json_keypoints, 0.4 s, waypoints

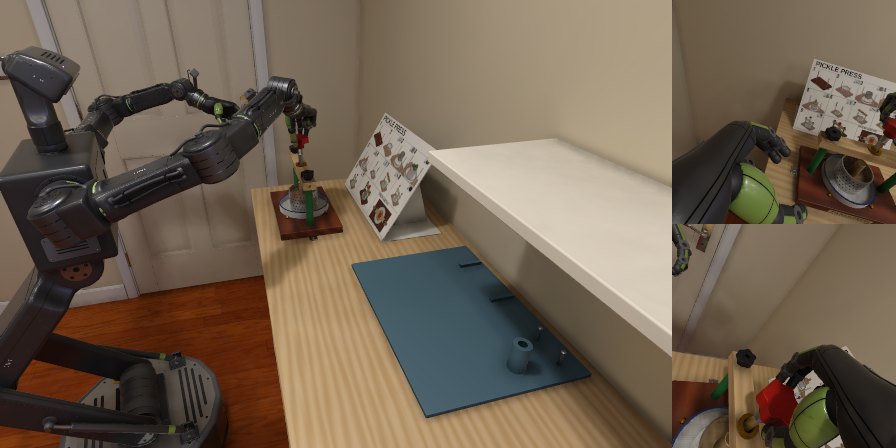R 636 18 261, 14 18 -97, 65 73 23, 48, tips 16 15 124, 24 77 126, 6 79 125, -10 43 56, -22 41 51. L 505 275 245, 19 -74 -64, -97 -26 1, 56, tips 15 -12 124, 24 -82 125, 7 -82 125, -10 -40 66, -21 -39 60. Base. Camera 233 -1088 637, 37 78 -50, 90 -43 -1
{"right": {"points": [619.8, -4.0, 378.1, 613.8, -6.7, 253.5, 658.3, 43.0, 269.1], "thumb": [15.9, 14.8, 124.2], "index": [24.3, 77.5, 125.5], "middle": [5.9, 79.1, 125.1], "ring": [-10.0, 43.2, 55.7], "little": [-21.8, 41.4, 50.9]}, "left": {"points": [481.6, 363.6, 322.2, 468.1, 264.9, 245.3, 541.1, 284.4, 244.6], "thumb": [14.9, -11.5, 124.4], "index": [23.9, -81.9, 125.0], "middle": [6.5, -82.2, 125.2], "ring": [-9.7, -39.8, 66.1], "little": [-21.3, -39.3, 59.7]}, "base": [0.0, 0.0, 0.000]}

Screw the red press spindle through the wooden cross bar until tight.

{"right": {"points": [619.1, -4.4, 363.3, 618.2, -1.8, 240.3, 653.3, 37.4, 252.8], "thumb": [15.9, 32.8, 121.2], "index": [23.4, 68.6, 124.4], "middle": [5.9, 72.1, 124.1], "ring": [-10.1, 43.5, 55.5], "little": [-21.4, 41.4, 50.9]}, "left": {"points": [481.2, 363.8, 322.2, 467.8, 265.1, 245.4, 540.8, 284.6, 244.8], "thumb": [14.8, -11.8, 124.4], "index": [24.0, -81.9, 125.0], "ring": [-9.8, -39.7, 65.6], "little": [-21.2, -39.3, 59.7]}}
